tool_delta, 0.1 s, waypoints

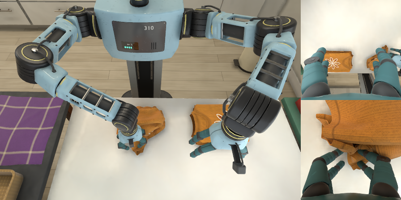R -77 728 265, 1 100 0, 98 -1 18, 31, tips 19 -24 131, 19 23 130, -19 24 131, -19 -24 131. L 182 517 170, 0 100 0, -100 0 2, 112, tips 19 66 131, 19 -66 131, -19 -66 131, -19 66 131. Base. Camera 749, -1 84 54, 100 1 0

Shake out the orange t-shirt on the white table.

R500499501501500500479t500512496i500483495m500482494r500518494 L500501500500500500500 B500500500
